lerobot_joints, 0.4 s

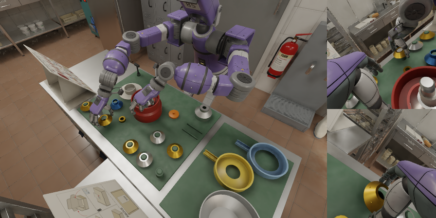R joints 123 22 -101 54 74 -52 40, 743 -141 924, 1 0 -100, 100 1 1, 73, tips 15 3 124, 24 92 126, 6 91 125, -10 40 63. L joints 122 32 -81 97 65 -67 55, 600 18 1013, 2 -15 -99, -96 28 -6, 86, tips 15 4 124, 24 -97 126, 6 -97 125, -10 -40 66. Torso joints 377. Base. Camera 892 434 1585, -46 -44 -77, -66 75 -4
{"right_j1.pos": 122.6, "right_j2.pos": 21.8, "right_j3.pos": -100.7, "right_j4.pos": 53.7, "right_j5.pos": 74.2, "right_j6.pos": -52.0, "right_j7.pos": 40.4, "right_grip.pos": 76, "right_thumb_x.pos": 15.3, "right_thumb_y.pos": 3.4, "right_thumb_z.pos": 124.2, "right_index_x.pos": 23.9, "right_index_y.pos": 91.7, "right_index_z.pos": 125.7, "right_middle_x.pos": 6.4, "right_middle_y.pos": 90.6, "right_middle_z.pos": 125.1, "right_ring_x.pos": -9.9, "right_ring_y.pos": 40.3, "right_ring_z.pos": 62.9, "left_j1.pos": 121.6, "left_j2.pos": 32.4, "left_j3.pos": -81.4, "left_j4.pos": 97.4, "left_j5.pos": 65.1, "left_j6.pos": -67.5, "left_j7.pos": 54.9, "left_grip.pos": 90, "left_thumb_x.pos": 14.8, "left_thumb_y.pos": 4.2, "left_thumb_z.pos": 124.5, "left_index_x.pos": 23.7, "left_index_y.pos": -97.1, "left_index_z.pos": 125.6, "left_middle_x.pos": 6.2, "left_middle_y.pos": -97.2, "left_middle_z.pos": 125.4, "left_ring_x.pos": -10.0, "left_ring_y.pos": -40.3, "left_ring_z.pos": 65.7, "t1.pos": 377.4, "forward.pos": 0.0, "left.pos": 0.0, "turn_left.pos": 0.0}

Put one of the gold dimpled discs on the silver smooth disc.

{"right_j1.pos": 130.8, "right_j2.pos": 30.6, "right_j3.pos": -100.9, "right_j4.pos": 77.6, "right_j5.pos": 73.9, "right_j6.pos": -58.3, "right_j7.pos": 46.5, "right_grip.pos": 60, "right_thumb_x.pos": 15.1, "right_thumb_y.pos": 5.9, "right_thumb_z.pos": 124.3, "right_index_x.pos": 23.9, "right_index_y.pos": 91.3, "right_index_z.pos": 125.7, "right_middle_x.pos": 6.4, "right_middle_y.pos": 87.9, "right_middle_z.pos": 125.0, "right_ring_x.pos": -9.9, "right_ring_y.pos": 40.3, "right_ring_z.pos": 62.8, "left_j1.pos": 119.9, "left_j2.pos": 30.8, "left_j3.pos": -83.9, "left_j4.pos": 82.0, "left_j5.pos": 62.9, "left_j6.pos": -65.8, "left_j7.pos": 49.8, "left_grip.pos": 90, "left_thumb_x.pos": 14.9, "left_thumb_y.pos": 4.0, "left_thumb_z.pos": 124.5, "left_index_x.pos": 23.6, "left_index_y.pos": -96.4, "left_index_z.pos": 125.6, "left_middle_x.pos": 6.2, "left_middle_y.pos": -97.5, "left_middle_z.pos": 125.4, "left_ring_x.pos": -10.0, "left_ring_y.pos": -40.3, "left_ring_z.pos": 65.9, "t1.pos": 380.1, "forward.pos": -0.1, "left.pos": 0.0, "turn_left.pos": 0.0}
